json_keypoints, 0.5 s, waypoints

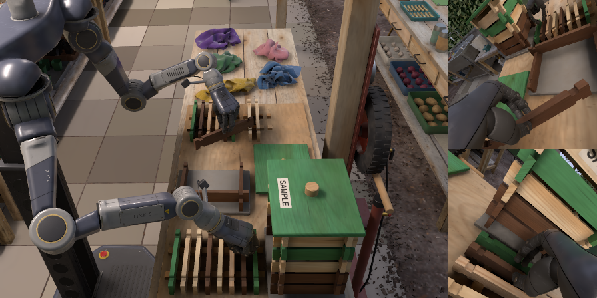R 582 -305 83, 8 0 -100, 100 1 8, 15, tips 15 31 124, 23 61 125, 6 62 126, -10 40 66, -22 39 60. L 517 176 138, 4 -5 -100, -57 82 -6, 8, tips 15 -35 124, 24 -57 126, 6 -58 125, -10 -42 56, -22 -42 51. Base. Camera 597 -1029 1025, -5 77 -63, 100 4 -3
{"right": {"points": [571.8, -305.3, 203.0, 564.1, -305.5, 82.0, 599.3, -305.1, 84.9], "thumb": [15.1, 31.4, 124.1], "index": [23.4, 61.5, 125.4], "middle": [6.0, 62.1, 125.6], "ring": [-10.1, 40.2, 66.1], "little": [-21.5, 39.0, 59.7]}, "left": {"points": [511.9, 181.7, 257.4, 509.0, 187.6, 136.7, 524.9, 164.7, 138.5], "thumb": [14.8, -34.9, 124.4], "index": [24.0, -57.4, 125.7], "middle": [5.9, -58.2, 124.8], "ring": [-10.1, -42.4, 55.8], "little": [-22.1, -41.9, 50.8]}, "base": [0.0, 0.0, 0.000]}

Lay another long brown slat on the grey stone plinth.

{"right": {"thumb": [15.0, 31.0, 124.6], "index": [23.4, 60.7, 125.3], "middle": [6.0, 62.2, 125.6], "ring": [-10.1, 40.3, 65.8], "little": [-21.3, 39.0, 59.6]}, "left": {"points": [491.6, 96.2, 248.1, 491.3, 99.5, 127.7, 494.5, 79.8, 128.8], "thumb": [16.0, -44.0, 121.6], "index": [23.1, -52.6, 124.2], "middle": [6.4, -55.1, 123.8], "ring": [-10.5, -41.9, 56.4], "little": [-21.4, -41.1, 51.4]}, "base": [0.2, 0.1, 0.000]}
